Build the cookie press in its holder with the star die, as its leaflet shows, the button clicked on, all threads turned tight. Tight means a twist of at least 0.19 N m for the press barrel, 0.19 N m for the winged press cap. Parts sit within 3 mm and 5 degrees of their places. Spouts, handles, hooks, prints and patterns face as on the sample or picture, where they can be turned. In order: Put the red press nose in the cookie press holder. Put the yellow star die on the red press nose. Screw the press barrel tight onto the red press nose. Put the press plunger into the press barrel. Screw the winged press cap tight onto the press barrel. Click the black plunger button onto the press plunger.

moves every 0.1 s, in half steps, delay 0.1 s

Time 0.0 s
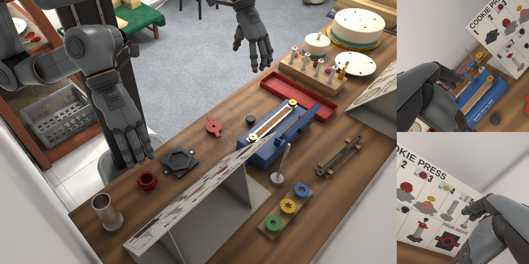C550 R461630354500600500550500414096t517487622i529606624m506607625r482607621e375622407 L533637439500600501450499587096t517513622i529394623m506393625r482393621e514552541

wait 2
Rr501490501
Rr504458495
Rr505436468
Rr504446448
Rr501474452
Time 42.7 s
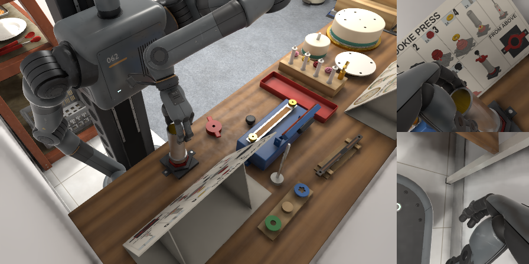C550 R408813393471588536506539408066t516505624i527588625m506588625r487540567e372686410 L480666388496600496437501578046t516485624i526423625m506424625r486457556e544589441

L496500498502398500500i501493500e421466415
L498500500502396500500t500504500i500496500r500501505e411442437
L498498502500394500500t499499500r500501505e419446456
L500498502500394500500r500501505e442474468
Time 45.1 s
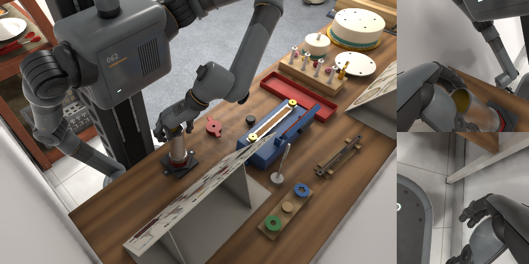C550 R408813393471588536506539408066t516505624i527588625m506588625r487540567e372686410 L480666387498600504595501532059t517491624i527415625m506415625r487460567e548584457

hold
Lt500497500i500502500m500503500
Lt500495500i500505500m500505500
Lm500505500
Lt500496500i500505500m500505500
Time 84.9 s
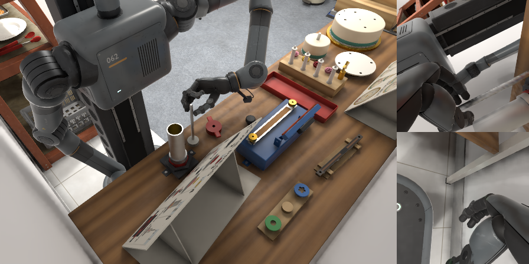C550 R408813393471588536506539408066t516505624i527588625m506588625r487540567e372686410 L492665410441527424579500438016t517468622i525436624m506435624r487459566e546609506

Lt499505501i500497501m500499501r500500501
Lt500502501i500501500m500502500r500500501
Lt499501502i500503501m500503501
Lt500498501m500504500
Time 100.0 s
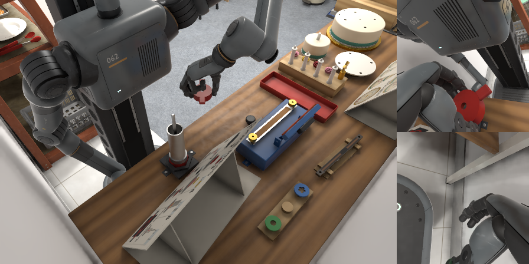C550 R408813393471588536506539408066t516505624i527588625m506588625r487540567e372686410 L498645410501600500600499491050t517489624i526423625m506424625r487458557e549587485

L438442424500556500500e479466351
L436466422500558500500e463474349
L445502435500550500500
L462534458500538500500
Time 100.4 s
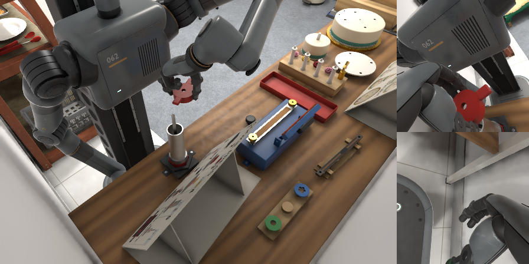C550 R408813393471588536506539408066t516505624i527588625m506588625r487540567e372686410 L485632393500600500588500452050t517489624i526423625m506424625r487458557e545580453

L482540480498524500500
L497532494498510500500
L502516500
L500504502
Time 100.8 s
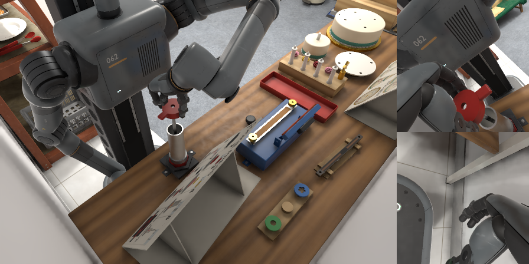C550 R408813393471588536506539408066t516505624i527588625m506588625r487540567e372686410 L480639387500600500576500435050t517489624i526423625m506424625r487458557e541583440

hold
hold
L498514500498504502500
L496526502498508502500
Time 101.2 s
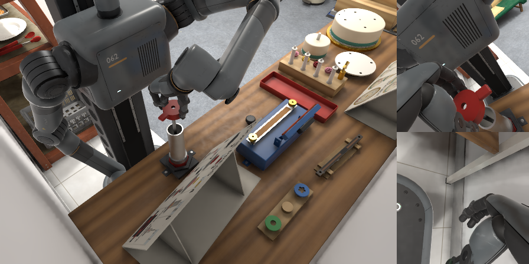C550 R408813393471588536506539408066t516505624i527588625m506588625r487540567e372686410 L480640387500600500576500435050t517489624i526423625m506424625r487458557e542584440

L496528502498506500500
L496524502498504500500
L496520502
L498516500
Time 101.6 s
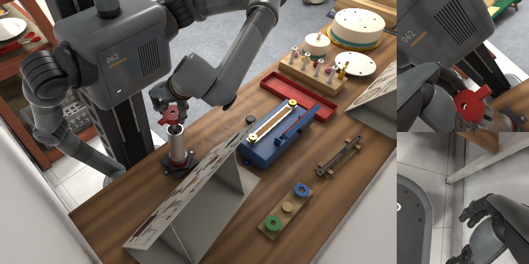C550 R408813393471588536506539408066t516505624i527588625m506588625r487540567e372686410 L479646388499600498573500432050t517489624i526423625m506424625r487458557e542586439

L500508500
hold
hold
L502514502
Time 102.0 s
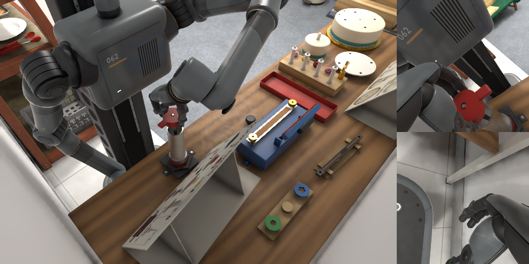C550 R408813393471588536506539408066t516505624i527588625m506588625r487540567e372686410 L479648388499600498573500432050t517489624i526423625m506424625r487458557e542587439

L502530502
L502538500502500500500
L500538498
L500528500
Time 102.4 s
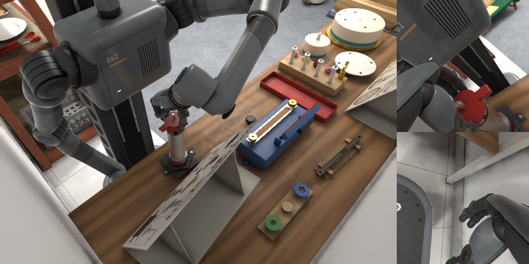C550 R408813393471588536506539408066t516505624i527588625m506588625r487540567e372686410 L479653388499600499573500432050t517489624i526423625m506424625r487458557e543589438

L500520502
L500512500
L500508500500502500500
L500506500500508500500
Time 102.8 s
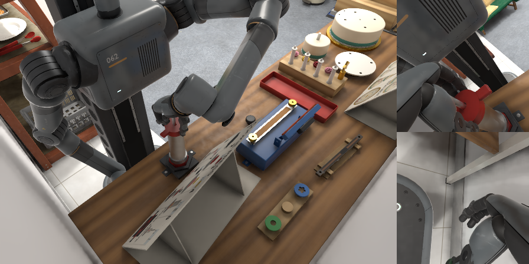C550 R408813393471588536506539408066t516505624i527588625m506588625r487540567e372686410 L479658388499600499573500432050t517489624i526423625m506424625r487458557e543592437

L500506500500512500500
L500506500500516500500
L500504500500516500500
L500504500500510500500
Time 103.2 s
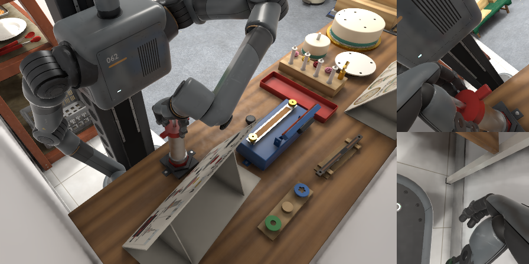C550 R408813393471588536506539408066t516505624i527588625m506588625r487540567e372686410 L479660388499600499567500426050t517489624i526423625m506424625r487458557e542592435

hold
hold
L502504502500522500500
L502504502500564498500
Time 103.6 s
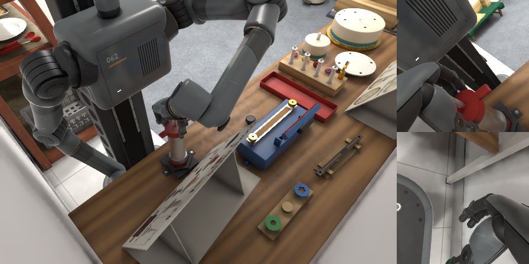C550 R408813393471588536506539408066t516505624i527588625m506588625r487540567e372686410 L479660388498600499564501423050t517489624i526423625m506424625r487458557e542593434

L502504502500592498500
L500504500500600498500
L502504502500600498500
L504502502500600498500
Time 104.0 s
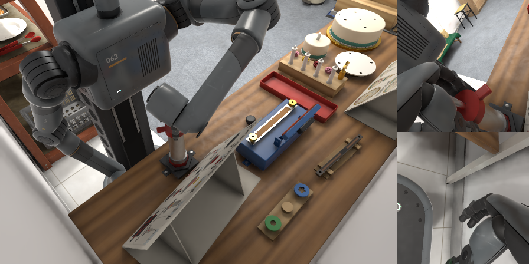C550 R408813393471588536506539408066t516505624i527588625m506588625r487540567e372686410 L479660388499600500509500400050t517489624i526422625m506424625r487458557e534592424

L504504500502600498500
L502504500502600498500
L502504500500600500500
L504504500500602500500
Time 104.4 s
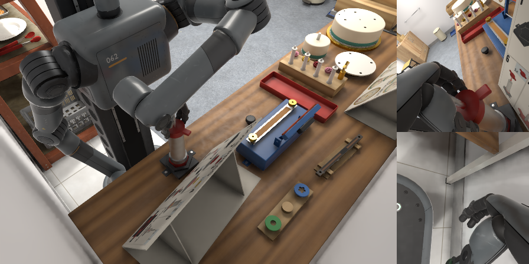C550 R408813393471588536506539408066t516505624i527588625m506588625r487540567e372686410 L480660388499600501439500421050t517489624i526423625m506424625r487458557e527589419

L504502500500602498500
L502502498500600498500
L502504498500600498500
L502504498500600498500
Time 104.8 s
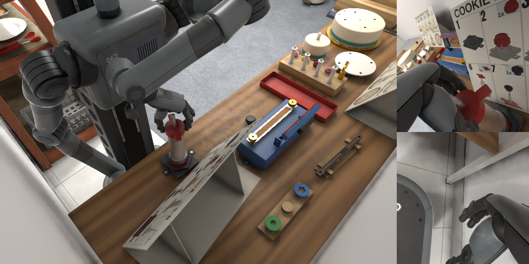C550 R408813393471588536506539408066t516505624i527588625m506588625r487540567e372686410 L480660388500600501401500486050t517489624i526423625m506424625r487458557e527584422

L502502498502600500500
L502502498502600500500
L502502498500600500500
L500502498500600500500
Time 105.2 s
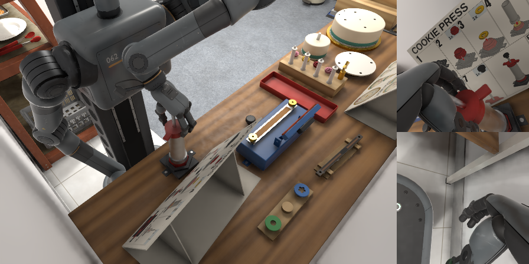C550 R408813393471588536506539408066t516505624i527588625m506588625r487540567e372686410 L480660388501600501419500558050t517489624i526423625m506424625r487458557e536581433

L500504498500600500500
L500504498500600500500
L500502500500590500500
L500502500498576502500
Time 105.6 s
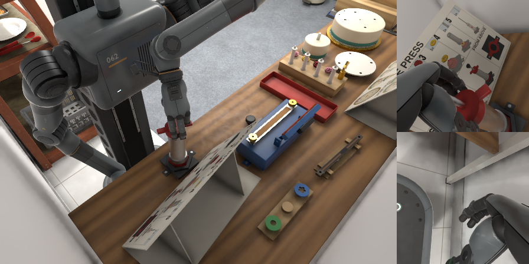C550 R408813393471589536506539408066t516505624i527588625m506588625r487540567e372686410 L480660387502600500482500598050t517489624i526423625m506424625r487458557e548585455

L500502498498552502500
L500502498500524502500
hold
hold
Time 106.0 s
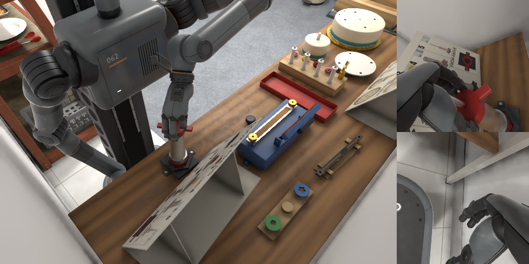C550 R408813393471588536506539408066t516505624i527588625m506588625r487540567e372686410 L480660387502600499522501598050t517489624i526423625m506424625r487458557e551590466

hold
Lt501484498i500507499m500508498
L502498500500496500500t500501500i500501500m500501500
L500494500500494500500i500499500m500499500
L500490500500488502500t500501500i500498500m500498500
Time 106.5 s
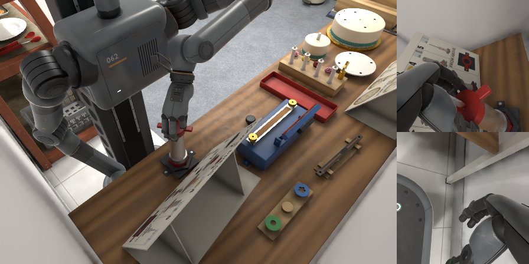C550 R408813393471588536506539408066t516505624i527588625m506588625r487540567e372686410 L480660387502600499521500598051t517490624i526422625m506424625r487458557e551590466

L500478500500468502500t500501500i500497500m500498500
L500470502500444500500t500502500i500497500m500497500
L498476500500422500500t500506500i501492500m500490500r500501504e465448433
L496488500500406500500t500503500r500501505e452446404
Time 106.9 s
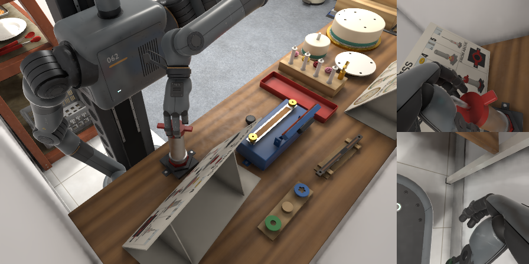C550 R408813393471588536506539408066t516505624i527588625m506588625r487540567e372686410 L480656387501600500497500600056t517493624i527419625m506421625r487458557e549585463

L498494498500400498500r500501507e441456391
L500498498502398498500t500499500r500500506
L500500502502398500500
L500502502500398500500r500500503
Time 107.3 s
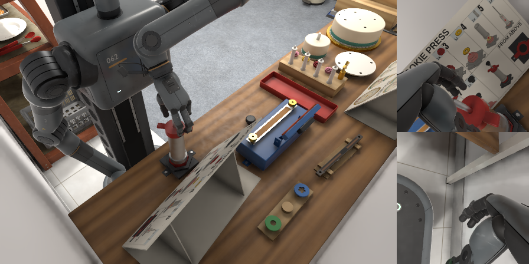C550 R408813393471588536506539408066t516505624i527588625m506588625r487540567e372686410 L480654387501600501431500572067t517496624i527412625m506412625r487459564e538576441

L500502502502398498500e431478437
L500500502502400498500e425458457
L498498500500400498500e439468470
L498500500500400500500e454482479
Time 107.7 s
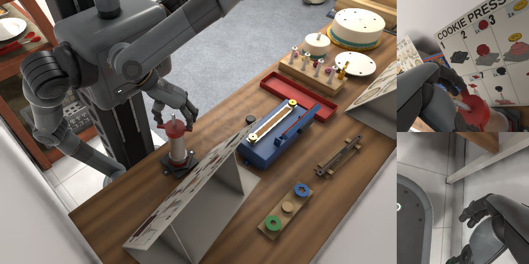C550 R408813393471588536506539408066t516505624i527588625m506588625r487540567e372686410 L480654387500600502400500503066t517495624i527412625m506412625r487459567e523571427

L502502500500400502500
L502500500500400502500e501514486
L502500500500400502500
L500500500500400500500
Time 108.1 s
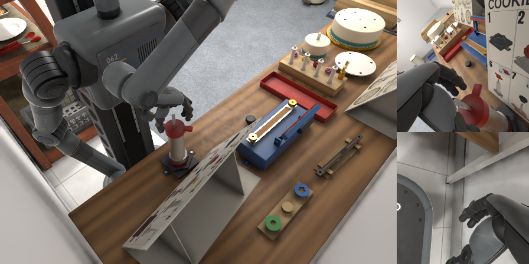C550 R408813393471588536506539408066t516505624i527588625m506588625r487540567e372686410 L480654388498600502426500432066t517495624i527412625m506412625r487459567e518571423

L500500502500400500500
L500502502500402500500e534512521
L502510502500414502500
L502520502500430502500e540522522
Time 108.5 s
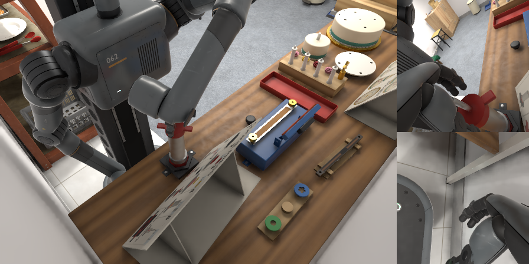C550 R408813393471588536506539408066t516505624i527588625m506588625r487540567e372686410 L480654388498600501494500400066t517495624i527412625m506412625r487459567e524575425

L500526502500454500500e531524513
L500526500500474500500e517516504
L500516500
L498506500
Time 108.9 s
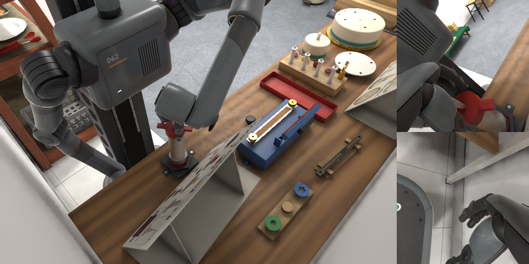C550 R408813393471588536506539408066t516505624i527588625m506588625r487540567e372686410 L480659388498600500533501405066t517495624i527412625m506412625r487459567e530579428

hold
hold
Lt500497500i500503500m500503500
Lt500495500i500505500m500505500
Lt500495500
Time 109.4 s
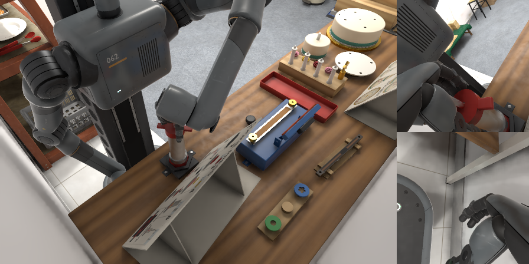C550 R408813393471588536506539408066t516505624i527588625m506588625r487540567e372686410 L480660388497600500533501406066t517495624i527413625m506413625r487459567e530579428

Lt500495500i500505500m500505500
Lt500496500i500505500m500505500
Lt500496500i500505500m500505500
Lt500501500i500501500m500502500
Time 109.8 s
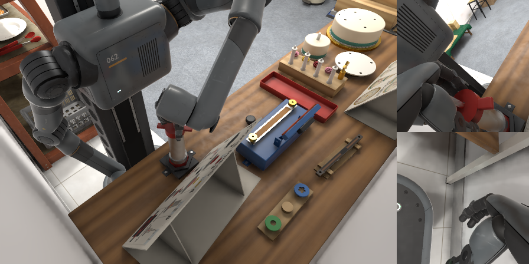C550 R408813393471588536506539408066t516505624i527588625m506588625r487540567e372686410 L480660388497600500533501406054t517489624i527419625m506419625r487459567e530579428

Lt500490500i500504500m500504499r500500499
L500502500t501478497i499509499m500509497r500500497
L502502500500498500500t502469494i499514498m500513496
L500504500t502471494m500513496r500500497
Lt502470494i499516498m500516497r500500497
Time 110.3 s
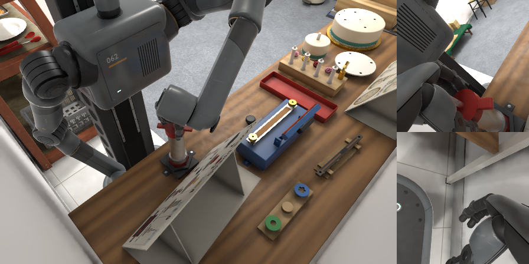C550 R408813393471588536506539408066t516505624i527588625m506588625r487540567e372686410 L480660388497600500534501406050t517486624i527420625m506420624r487459564e530579428

Lt503471494r500500497
Lr500500497
L500502500500508500500m500515496r500500497
L500502500500544500500
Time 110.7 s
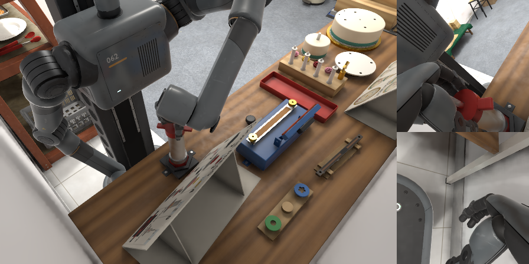C550 R408813393471588536506539408066t516505624i527588625m506588625r487540567e372686410 L480660388497600500533501406050t517487624i526421625m506421625r487459561e530579428

L500502500500582500500r500499497
L500502500500600498500
L500502500500602498500
L500502500500602498500
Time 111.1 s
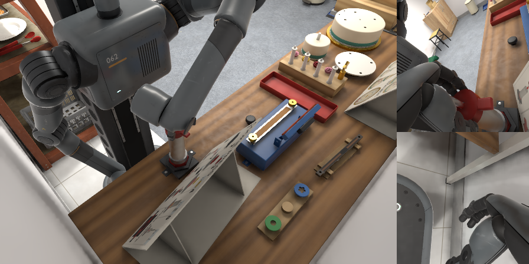C550 R408813393471588536506539408066t516505624i527588625m506588625r487540567e372686410 L480660388498600501474500403050t517487624i526421625m506421625r487458557e525579422

L502502500500604498500r500499499
L502502500500604498500
L500502500500602498500
L500502500500600500500
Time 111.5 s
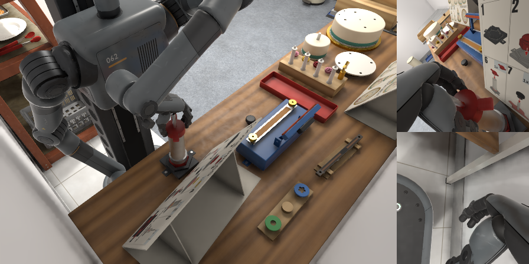C550 R408813393471588536506539408066t516505624i527588625m506588625r487540567e372686410 L480660388499600502413500450050t517487624i526421625m506421625r486458556e519575421

L502502500500600500500
L502502500500600498500
L500500500500602498500
L500502500500602498500
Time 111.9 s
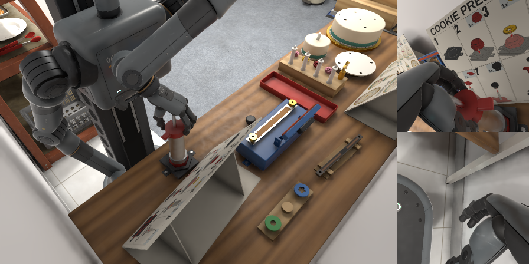C550 R408813393471588536506539408066t516505624i527588625m506588625r487540567e372686410 L480660387501600501403501525050t517487624i526421625m506421625r486457556e522571427

L502502500500600500500
L502500500500600500500
L502500500500600498500
L502502500500600498500
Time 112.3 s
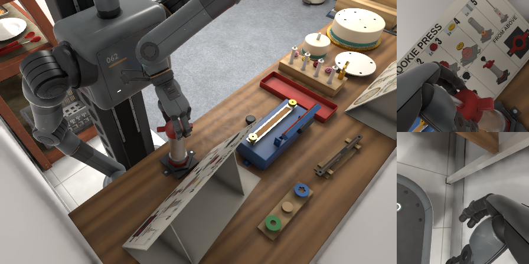C550 R408813393471588536506539408066t516505624i527588625m506588625r487540567e372686410 L480660388502600500449501586050t517487624i526421625m506421625r486457556e535571443

L500502500500598500500
L502502500500586502500
L502502498500566502500
L502502498500536500500
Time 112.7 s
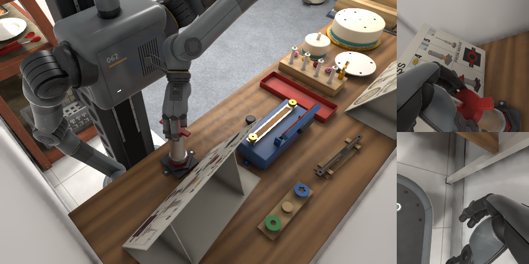C550 R408813393471588536506539408066t516505624i527588625m506588625r487540567e372686410 L480660388502600499515501599050t517487624i526421625m506421625r486457556e546579463

L502502498500512502500
hold
hold
L502500498t502477496i499512498m500511498
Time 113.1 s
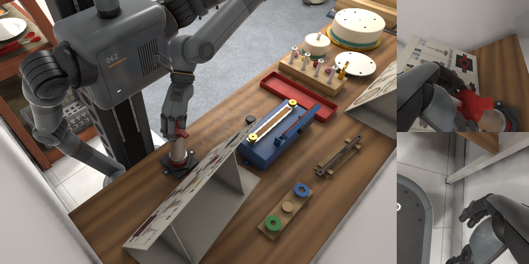C550 R408813393471589536506539408066t516505624i527588625m506588625r487540567e372686410 L480660388502600498526501597050t517487624i526421625m506421625r486457556e548582467

L502498498500496500500t501492500i500504500m500504500
L500494498t500501500i500499500m500499500
L500490500500496500500t500501500i500499500
L500478500498488500500t500501500i500498500m500498500
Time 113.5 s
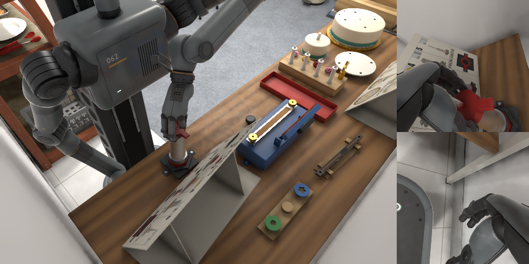C550 R408813393471588536506539408066t516505624i527588625m506588625r487540567e372686410 L480660387502600499524501597053t517489624i527420625m506420625r486457556e548582467

L500470500500474500500t500502500i500498500m500498500e484470500
L498478502500448500500t500505500i501494500m500494500r500501502e479466472
L498488500500422500500t500506500i501493500m500493500r500501505
L498494498500406500500t500504500r500503506
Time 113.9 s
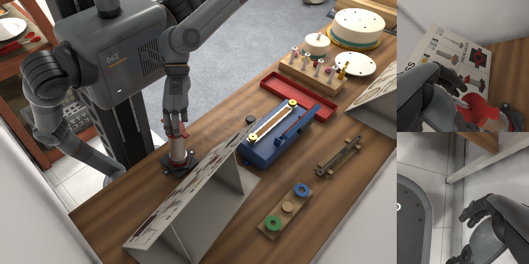C550 R408813393471588536506539408066t516505624i527588625m506588625r487540567e372686410 L480655388502600499494501600060t517492624i527416625m506416625r487458557e545577465

L498498498500396500500r500502506
L500500498500392500500r500501505e425462391
L500500500500392498500r500500504
L500500502502392498500
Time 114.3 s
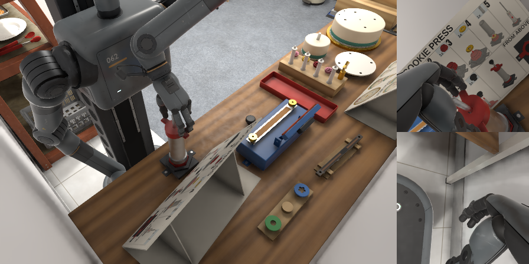C550 R408813393471588536506539408066t516505624i527588625m506588625r487540567e372686410 L480654387501600501425500567067t517495624i527412625m506412625r487460564e533568444

L500502502502390500500
L500502500500390500500e452512441
L500500500500392500500
L500500500502394500500
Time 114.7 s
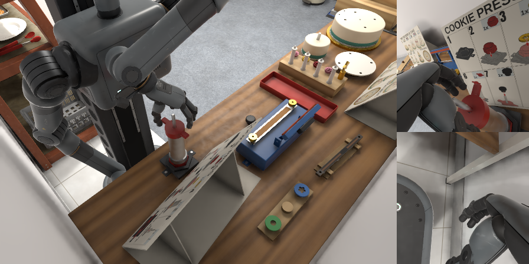C550 R408813393471588536506539408066t516505624i527588625m506588625r487540567e372686410 L480654387500600502401501489067t517495624i527412625m506412625r487460566e521568428

L500502500502394500500
L502502500500392500500e507522487
L502500500500392500500
L502498500498394500500
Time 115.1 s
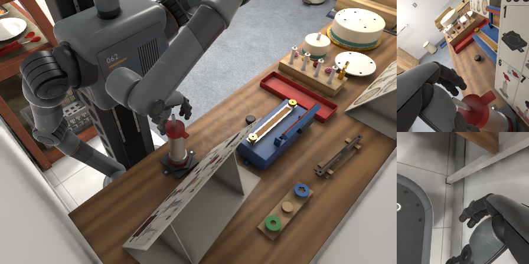C550 R408813393471588536506539408066t516505624i527588625m506588625r487540567e372686410 L480654387499600502441501419067t517495624i527412625m506412625r487460566e519574422

L502500500498394502500e538516520
L502500502500392502500
L502500502500392502500
L502500502500394500500
